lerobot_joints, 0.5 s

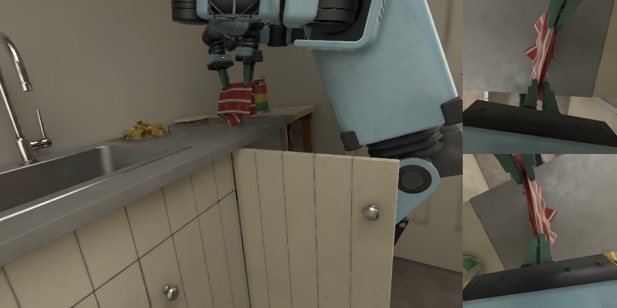R joints 119 11 -93 70 111 -97 -110, 509 -36 1076, -21 3 -98, 17 98 -1, 3. L joints 121 13 -89 111 91 -89 88, 395 -16 1077, 21 -3 -98, -17 -98 0, 10. Torso joints 467. Base. Camera -70 836 1064, 54 -80 -26, -84 -53 -12
{"right_j1.pos": 118.7, "right_j2.pos": 11.5, "right_j3.pos": -93.3, "right_j4.pos": 70.1, "right_j5.pos": 111.3, "right_j6.pos": -97.0, "right_j7.pos": -110.5, "right_grip.pos": 3, "left_j1.pos": 121.4, "left_j2.pos": 13.4, "left_j3.pos": -89.3, "left_j4.pos": 111.1, "left_j5.pos": 90.6, "left_j6.pos": -88.7, "left_j7.pos": 87.9, "left_grip.pos": 9, "t1.pos": 467.0, "forward.pos": 0.0, "left.pos": 0.0, "turn_left.pos": 0.0}

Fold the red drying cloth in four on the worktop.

{"right_j1.pos": 118.9, "right_j2.pos": 11.1, "right_j3.pos": -93.2, "right_j4.pos": 69.0, "right_j5.pos": 111.2, "right_j6.pos": -97.4, "right_j7.pos": -111.0, "right_grip.pos": 0, "left_j1.pos": 121.5, "left_j2.pos": 13.7, "left_j3.pos": -89.3, "left_j4.pos": 111.5, "left_j5.pos": 89.8, "left_j6.pos": -88.3, "left_j7.pos": 88.2, "left_grip.pos": 5, "t1.pos": 467.0, "forward.pos": 0.1, "left.pos": 0.0, "turn_left.pos": 0.0}
